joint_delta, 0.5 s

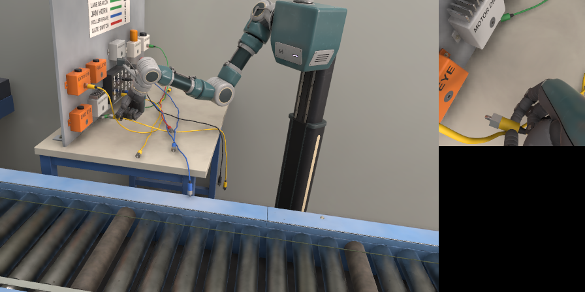R joints 30 2 0 83 -19 -97 136, 644 -243 937, 68 9 -73, -48 -70 -53, 0, tips 18 38 105, 18 60 108, 6 45 63, -10 43 56, -22 42 51. Torso joints 804. Base. Camera 1139 988 1486, -56 -71 -43, -81 58 9

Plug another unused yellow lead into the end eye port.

R575506573329528600568499t505527478i508469475m500500500r500500500l501499500 B500500500
